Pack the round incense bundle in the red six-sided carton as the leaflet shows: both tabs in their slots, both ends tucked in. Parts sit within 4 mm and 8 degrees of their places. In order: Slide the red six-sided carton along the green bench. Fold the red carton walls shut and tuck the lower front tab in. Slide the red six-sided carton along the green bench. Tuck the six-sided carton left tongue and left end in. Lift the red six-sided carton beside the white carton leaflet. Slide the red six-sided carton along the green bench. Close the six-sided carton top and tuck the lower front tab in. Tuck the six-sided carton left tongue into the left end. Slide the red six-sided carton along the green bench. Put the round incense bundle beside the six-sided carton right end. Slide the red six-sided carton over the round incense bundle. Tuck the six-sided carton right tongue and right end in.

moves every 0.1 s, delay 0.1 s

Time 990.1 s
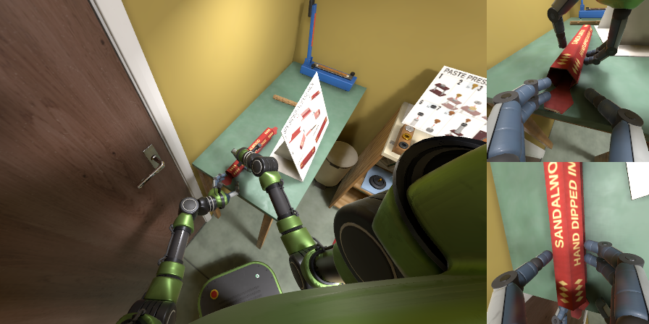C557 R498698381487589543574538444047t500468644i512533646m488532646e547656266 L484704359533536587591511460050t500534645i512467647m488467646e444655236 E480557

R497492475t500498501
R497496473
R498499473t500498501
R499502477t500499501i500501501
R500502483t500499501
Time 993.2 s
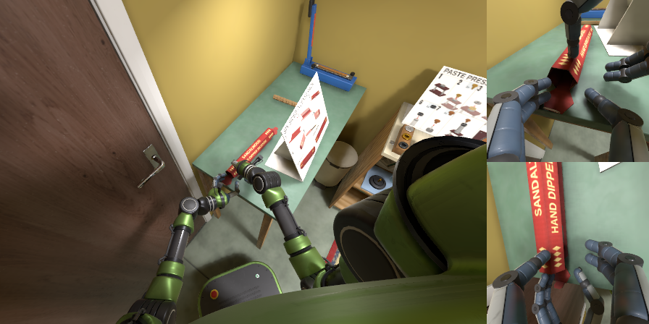C557 R498697366485589544574539445052t500465645i512534647m488534646e553655253 L484704360534536587591511460050t500534645i512467647m488467646e444655236 E480557

R501501499
R499498500
R496495502t500508499
R493494505
R490494508t500501500
R487495509t500495501 Lm500500501
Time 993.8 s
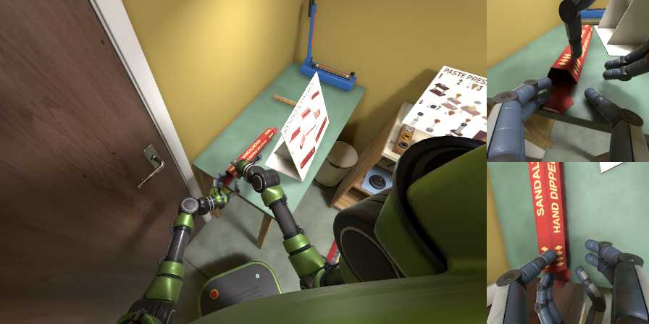C557 R497696367486589543574538444043t500473644i512534647m488534646e552655254 L484704360534536587591511460050t500534645i512467647m488467646e444655236 E480557

R487499509t500492502
R488501508t500493501
R492503506
R496505503t500498500
R500505500
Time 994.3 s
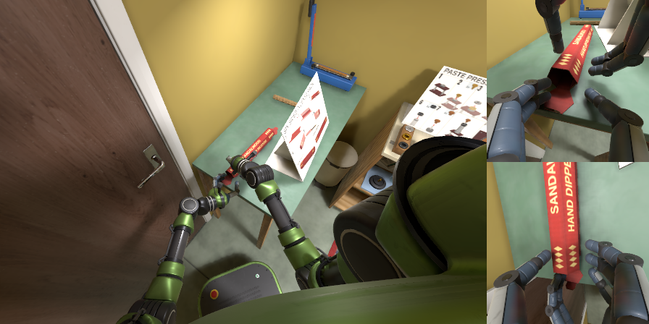C557 R492696371487590542574537444051t500466646i512534647m488534646e550656259 L484704360533536587591511460050t500534645i512467647m488467647e444655236 E480557

R502504498
R504504497
R504503497
R503502497
hold
